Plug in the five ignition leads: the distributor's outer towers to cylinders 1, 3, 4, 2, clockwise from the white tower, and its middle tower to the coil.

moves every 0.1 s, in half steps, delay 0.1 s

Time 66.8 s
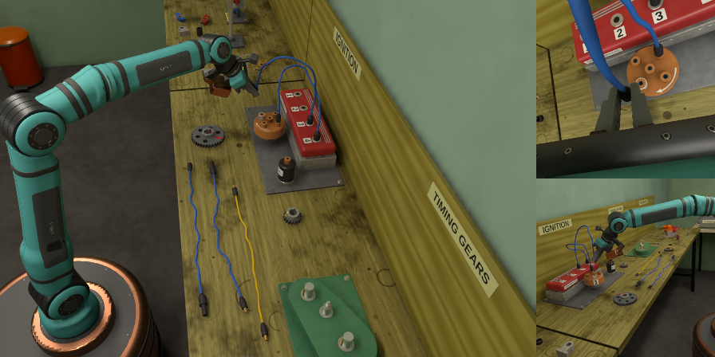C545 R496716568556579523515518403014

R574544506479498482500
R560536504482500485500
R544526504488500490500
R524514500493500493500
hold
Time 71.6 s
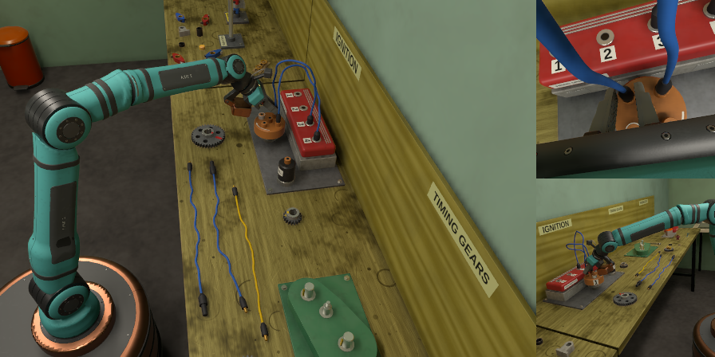C545 R512733569567574511518499402023

R449460455532510505500
R451466441541514509500
R456472437543514512500
R463480435544514515500
R470484435543514516500
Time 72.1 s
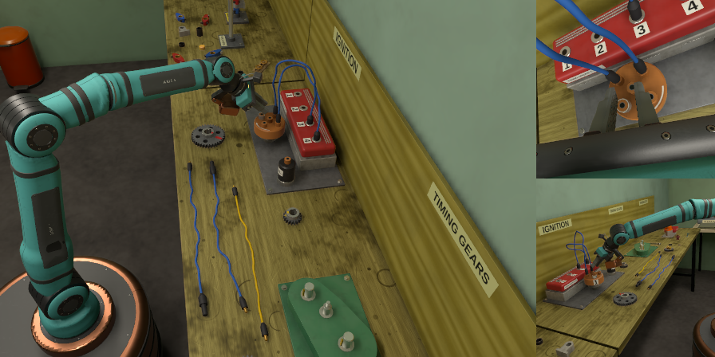C545 R502726560565573523509522403023

R472486436543514519500
R475488435541514522500
R477490436540514524500
R478492435539514525500
R479492435538514527500
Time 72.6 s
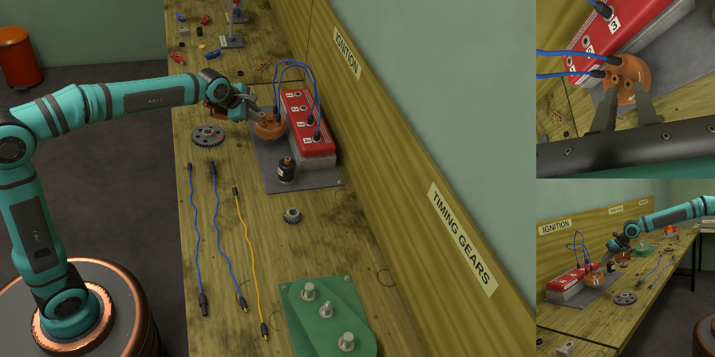C545 R497724547557572539494552415023

R480494434536514528500
R480494434534514530500
R480496437533514533500
R479496435532514534500
R480498437530512535500
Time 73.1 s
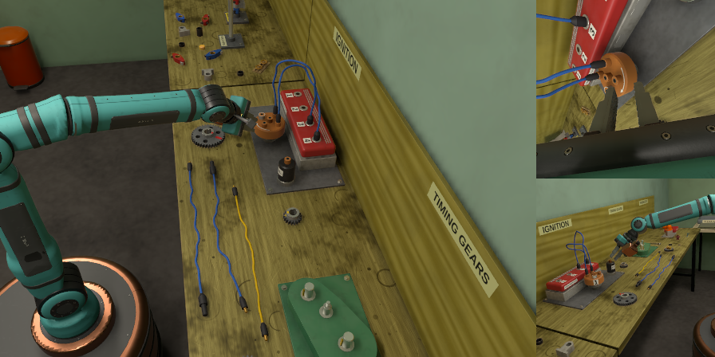C545 R492723533547571553472569433023

R480498436528512537500
R479500437526512538500
R480500437523512540500
R480502437521512540500
R480504439520512543500
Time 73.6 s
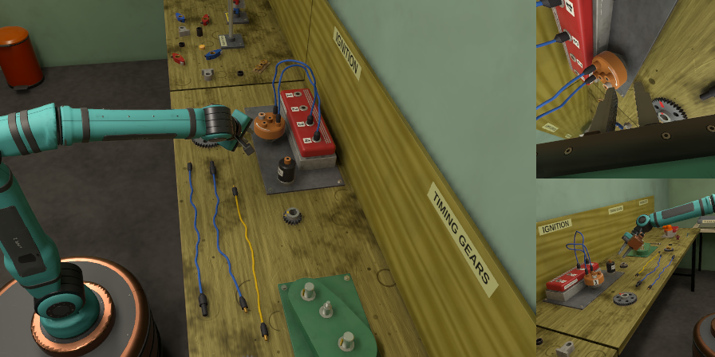C545 R488723520533569564447570452023

R480506438520512543500
R479508441516512544500
R481510441514512545500
R481514444511512546500
R481518444508510547500
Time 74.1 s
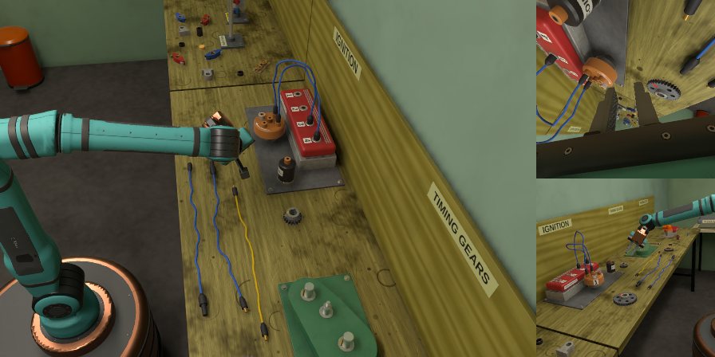C545 R484725506517568571423554467023

R481526448506510547500
R483534452505510546500
R485548462503510545500
R486562469501510542500
R490578483498508539500
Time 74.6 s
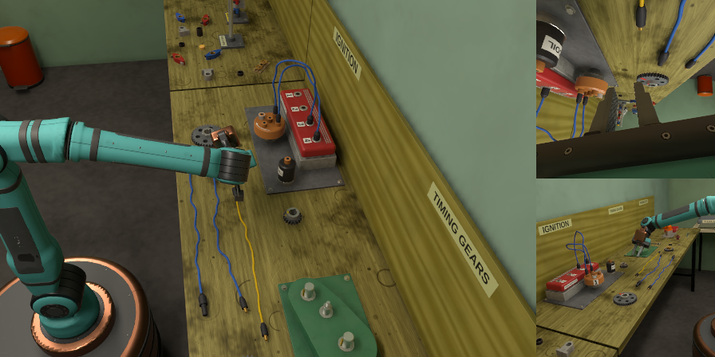C545 R481730496501567574408529475023

R492586492498506534500
R494578499496504528500
R496558499498504520500
R496532499
R496514499
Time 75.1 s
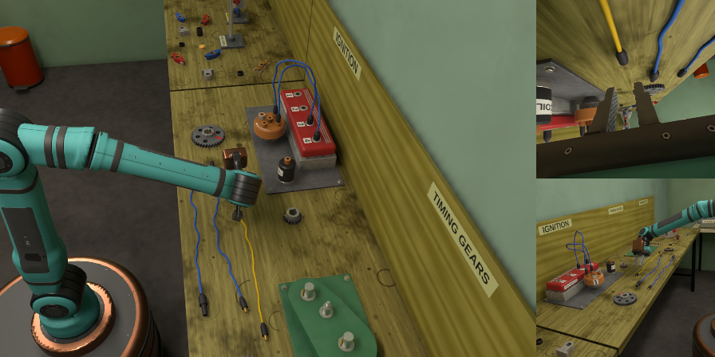C545 R480748493487566574402502481023

hold
hold
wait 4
R500498502
hold
hold
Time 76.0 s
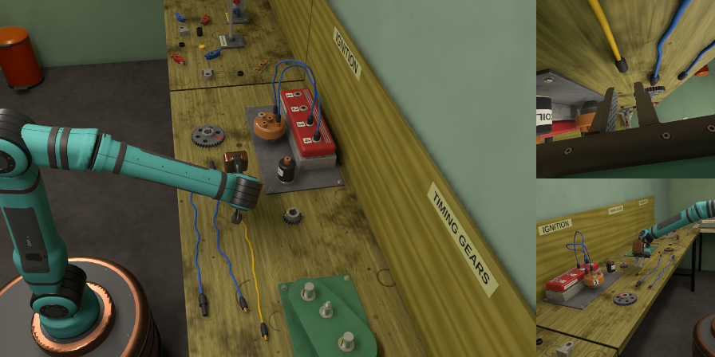C545 R479750493486566574402500481023

hold
R497514507498500500507
R495530513
R494544519
R495544517
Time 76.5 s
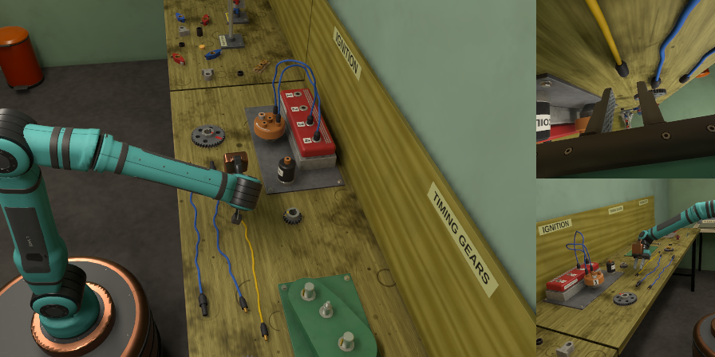C545 R479753495486567573402500481030

R495540515
R496532511
R497520507
hold
hold
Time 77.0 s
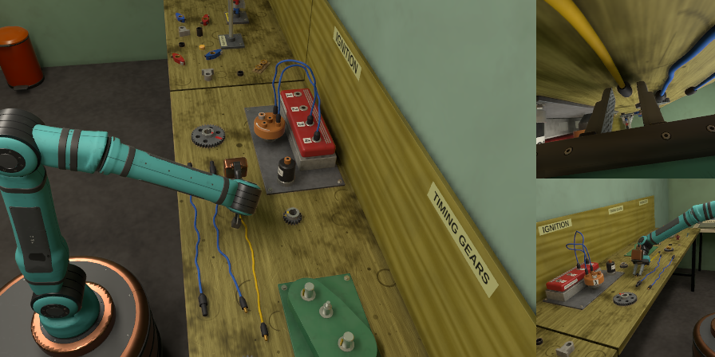C545 R479760498486567573402500481030

hold
R498496498500500500469
hold
R500496498
hold
